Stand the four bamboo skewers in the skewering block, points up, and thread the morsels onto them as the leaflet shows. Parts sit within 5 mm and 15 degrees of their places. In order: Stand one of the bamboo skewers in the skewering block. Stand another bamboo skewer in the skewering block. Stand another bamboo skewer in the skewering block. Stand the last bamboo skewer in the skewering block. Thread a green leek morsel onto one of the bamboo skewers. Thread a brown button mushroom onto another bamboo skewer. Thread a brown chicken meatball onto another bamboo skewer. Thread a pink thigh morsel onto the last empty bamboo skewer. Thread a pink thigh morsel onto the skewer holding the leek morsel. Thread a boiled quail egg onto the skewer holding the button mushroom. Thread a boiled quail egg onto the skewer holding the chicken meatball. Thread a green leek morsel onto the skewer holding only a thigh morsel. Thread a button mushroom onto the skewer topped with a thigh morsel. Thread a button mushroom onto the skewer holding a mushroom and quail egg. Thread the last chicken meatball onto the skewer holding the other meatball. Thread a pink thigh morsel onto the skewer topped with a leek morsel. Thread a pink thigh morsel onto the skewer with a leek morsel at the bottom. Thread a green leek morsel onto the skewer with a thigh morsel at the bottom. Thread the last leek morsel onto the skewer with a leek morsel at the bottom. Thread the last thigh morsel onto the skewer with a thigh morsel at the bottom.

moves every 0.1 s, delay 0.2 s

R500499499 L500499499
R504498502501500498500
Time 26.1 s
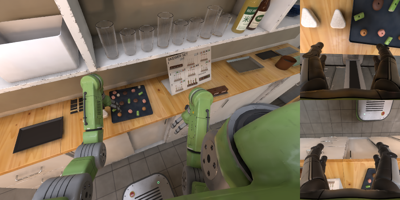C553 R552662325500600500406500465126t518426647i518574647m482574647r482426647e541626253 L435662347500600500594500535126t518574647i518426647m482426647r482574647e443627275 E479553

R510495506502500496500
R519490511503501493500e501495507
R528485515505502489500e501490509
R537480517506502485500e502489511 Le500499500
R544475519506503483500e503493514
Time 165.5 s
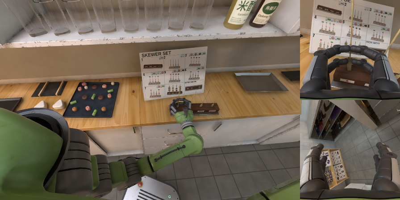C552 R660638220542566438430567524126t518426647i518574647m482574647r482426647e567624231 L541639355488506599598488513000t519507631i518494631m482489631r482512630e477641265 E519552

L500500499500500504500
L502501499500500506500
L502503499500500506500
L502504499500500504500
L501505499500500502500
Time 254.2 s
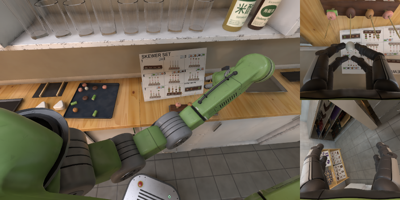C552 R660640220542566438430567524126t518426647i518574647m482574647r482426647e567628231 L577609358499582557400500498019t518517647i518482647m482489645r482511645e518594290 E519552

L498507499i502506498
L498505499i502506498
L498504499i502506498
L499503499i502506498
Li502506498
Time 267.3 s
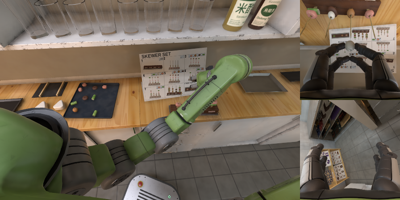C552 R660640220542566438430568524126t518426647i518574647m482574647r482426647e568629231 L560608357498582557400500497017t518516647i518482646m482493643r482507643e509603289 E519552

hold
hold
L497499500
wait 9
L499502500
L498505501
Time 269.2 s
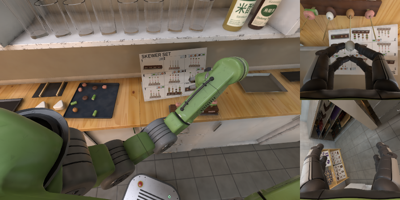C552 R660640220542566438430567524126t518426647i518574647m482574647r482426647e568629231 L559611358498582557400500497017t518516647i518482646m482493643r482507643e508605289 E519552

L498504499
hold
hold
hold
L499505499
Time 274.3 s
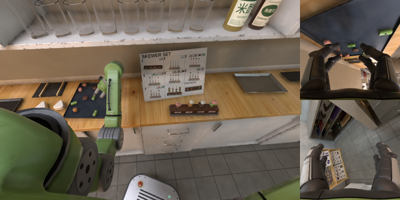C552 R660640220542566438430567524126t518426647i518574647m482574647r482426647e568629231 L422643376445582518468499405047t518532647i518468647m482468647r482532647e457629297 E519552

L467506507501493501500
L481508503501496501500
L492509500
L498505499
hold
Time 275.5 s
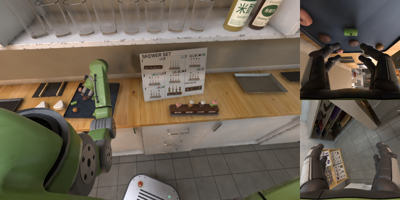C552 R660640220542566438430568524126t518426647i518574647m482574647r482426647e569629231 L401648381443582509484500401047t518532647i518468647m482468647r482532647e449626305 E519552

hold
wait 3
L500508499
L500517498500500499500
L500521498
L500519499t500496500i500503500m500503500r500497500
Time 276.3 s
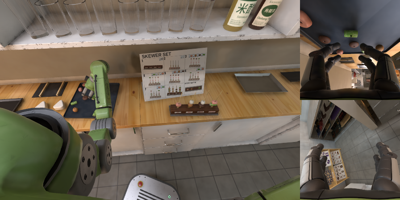C552 R660640220542566438430568524126t518426647i518574647m482574647r482426647e569629231 L401650381443582509484500401047t518532647i518468647m482468647r482532647e449626305 E519552

L500514499t500491500i500509500m500508500r500491500
L500508499t500487500i500512500m500512500r500488500
L500503499t500488500i500512500m500512500r500488500
Lt500499500i500501500m500505500r500495500
Li500500499m500505500r500495500
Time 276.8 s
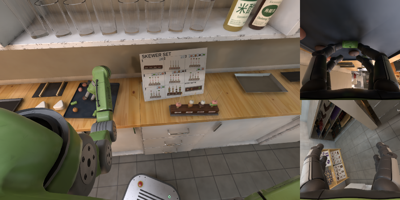C552 R660640220542566438430568524126t518426647i518574647m482574647r482426647e569629231 L401657381444582509485500401032t518523648i518475647m482476647r482523647e449629303 E519552

Lt500493498i500508498m500504499r500496499
Lt500488497i500513497m500508497r500491497
Lt500487496i500516496m500509496r500491496
Li500517495m500508497r500492497
Lt500488496i500518495m500506498r500495498
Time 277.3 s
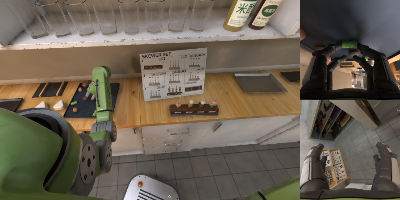C552 R660640220542566438430568524126t518426647i518574647m482574647r482426647e569629231 L401658381444582509484500401031t518522647i518474647m482486645r482514645e449629302 E519552

L499498499m500503499
L500488499
L502477499500501500500
L514472498500505500500
L528473496500508500500
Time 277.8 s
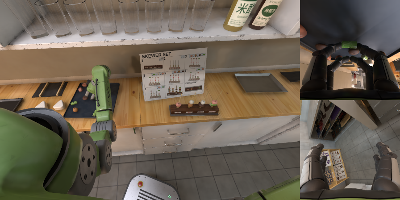C552 R660640220542566438430568524126t518426647i518574647m482574647r482426647e569629231 L402655381444582509484500401031t518521647i518475647m482492642r482508643e449629303 E519552

L543476494500512500500
L554479493500515500500
L560480492499517500500
L562480492499518500500
L561480492500518500500
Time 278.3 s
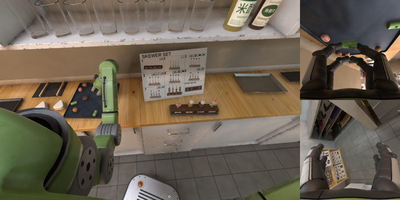C552 R660640220542566438430568524126t518426647i518574647m482574647r482426647e569629231 L421642379447582521465501406031t518521647i518475647m482492642r482508643e455628299 E519552

L561481491500518500500
L561481490499518500500
L562481490499518500500
L562481490500519499500
L561480490500519499500
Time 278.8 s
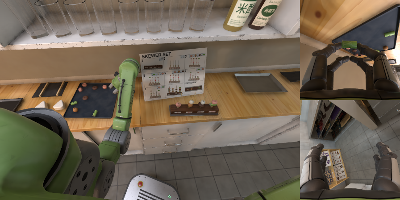C552 R660640220542566438430568524126t518426647i518574647m482574647r482426647e568629231 L454632375455582537436500423031t518521647i518475647m482492642r482508643e465628293 E519552

L560480489500518500500
L561480489500518500500
L561479489500518499500
L560479488500518499500
L560478487500518499500
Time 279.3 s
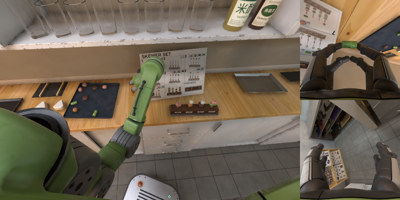C552 R660640220542566438430568524126t518426647i518574647m482574647r482426647e568629231 L486622370470581550415500448031t518521647i518475647m482492642r482508643e475623290 E519552

L559478487500518500500
L559479486500517499500
L558481485500517499500
L553485484499516499500
L547489485499513499500
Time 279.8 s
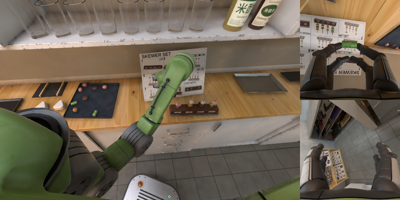C552 R660640220542566438430568524126t518426647i518574647m482574647r482426647e568629231 L518611363487581556403500476031t518521647i518475647m482492642r482508643e487615289 E519552

L537493488500510499500
L528496491500508500500
L517498494500505500500
L510498496500503499500
L504500497
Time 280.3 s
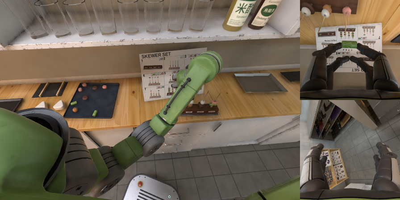C552 R660640220542566438430567524126t518426647i518574647m482574647r482426647e568629231 L540607357497582557400499496031t518521647i518475647m482492642r482508643e497610288 E519552

L500499498500501499500
hold
Le494489495
Le494489496
hold
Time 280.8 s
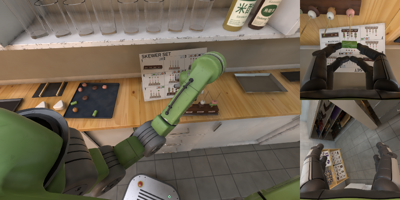C552 R660640220542566438430567524126t518426647i518574647m482574647r482426647e568629231 L542607356499582557400500498031t518521647i518475647m482492642r482508643e499610288 E519552

Le496492497
Le496492497
Le496492497
Le496492497
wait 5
L498499500
hold
hold
hold
Re501501500 L499503501e495495497
L499507503
L498509503
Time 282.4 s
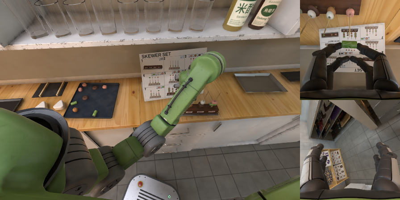C552 R660640220542566438430567524126t518426647i518574647m482574647r482426647e568629231 L542607357499582557400501498031t518521647i518475647m482492642r482508643e498609288 E519552

L498509501
L499507500
L499506500
L499505500
L498504499
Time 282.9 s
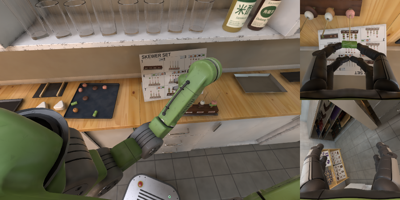C552 R660641220542566438430567524126t518426647i518574647m482574647r482426647e568631231 L542612358499582557400500498031t518521647i518475647m482492642r482508643e496611287 E519552

hold
hold
hold
Re504506501 L499506499
L499514499
L499524498
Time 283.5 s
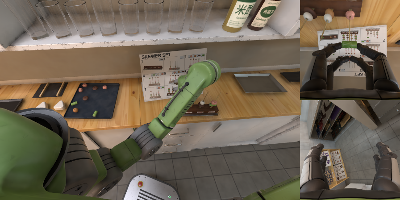C552 R660641220542566438430567524126t518426647i518574647m482574647r482426647e568631231 L542614358499582557400500498031t518521647i518475647m482492642r482508643e496613287 E519552

L499528498
L499535497
L499536498
L499532498
L499525498t500491497i500514496
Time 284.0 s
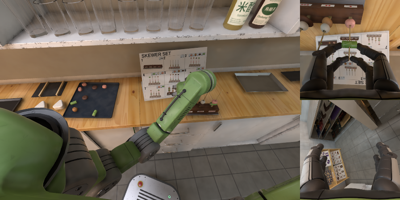C552 R660639220542566438430568524126t518426647i518574647m482574647r482426647e569630232 L542625357499582557400500498031t518521647i518475647m482492642r482508643e493620284 E519552

L499518498t500497499i500505499
L499511499t500501500i500499500m500499500r500501500
L498504499t500501500m500498500r500502500
L498501499t500502500i500498500m500497500r500503500
Lt500502500i500498500r500503501
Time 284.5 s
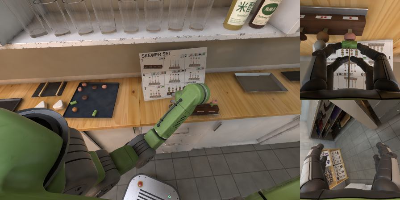C552 R660639220542566438430567524126t518426647i518574647m482574647r482426647e569630232 L542637357499582557400500498033t518522647i518474647m482492642r482508643e490626282 E519552

L499499500t500505499i500495499m500491501r500509501
Lt500507499i500493499m500484503r500517503
Li500495500m500483504r500517503
Li500499500m500487503
Li500503500r500507501
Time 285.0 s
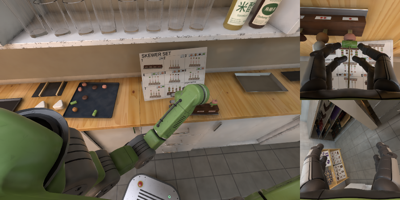C552 R660639220542566438430567524126t518426647i518574647m482574647r482426647e569630232 L542637357499582557400500498043t518528647i518469647m482483644r482517644e490626282 E519552

hold
L499499497m500498500
L500496488t500499500
L500492478t500501500i500499500m500498500r500502500
L498490468i500499500
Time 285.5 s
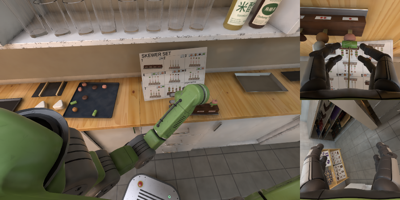C552 R660639220542566438430567524126t518426647i518574647m482574647r482426647e569630232 L542637357499582557400500498046t518531646i518469647m482471646r482530646e490626281 E519552

L493489464500499500500t500501500
L482493472500497500500
L469498484500496500500
L457502498500495500500
L448503508500493500500
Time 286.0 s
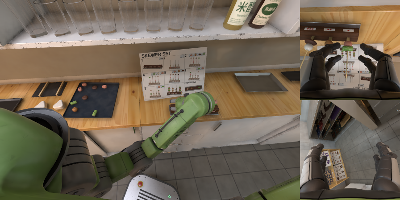C552 R660639220542566438430567524126t518426647i518574647m482574647r482426647e569630232 L539633343499582558400501496047t518532646i518468647m482469646r482531646e486627275 E519552

L441504514500492500500
L437504515499491501500
L436503517499491501500
L436503518499491501500
L436504519500491501500
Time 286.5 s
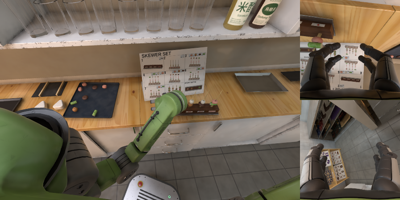C552 R660639220542566438430567524126t518426647i518574647m482574647r482426647e569630232 L512634346493582557401502485047t518532646i518468647m482469646r482531646e472631270 E519552

L435505519500491501500
L436504519500491501500
L436504518500490502500
L436504518500490502500
L436504518500491501500e491500508
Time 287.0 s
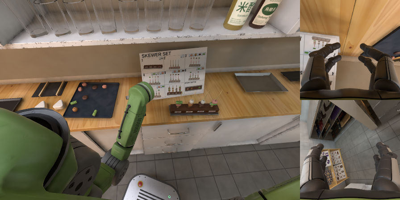C552 R660639220542566438430567524126t518426647i518574647m482574647r482426647e569630232 L480637356484582554404501470047t518532646i518468647m482469646r482531646e463634269 E519552

L435504519500491501500e490499511
L436504518500491501500e490499513
L436504518500491501500
L435503518501491501500
L435504517501491501500
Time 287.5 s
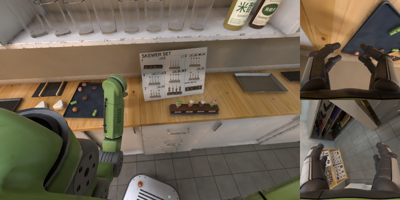C552 R660639220542566438430567524126t518426647i518574647m482574647r482426647e569630232 L447639366475583550410500456047t518532646i518468647m482469646r482531646e458635274 E519552

L435504516501492501500
L435504516500492501500
L437504516501492501500
L442504515501492501500
L448504512501493500500
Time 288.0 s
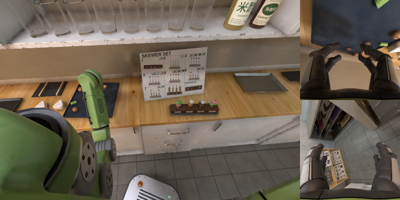C552 R660639220542566438430568524126t518426647i518574647m482574647r482426647e569630232 L414641375467582546418499443047t518532646i518468647m482469646r482531646e450633285 E519552

L458505508501495500500
L470507505501497500500
L483508502501498501500
L493508500
hold
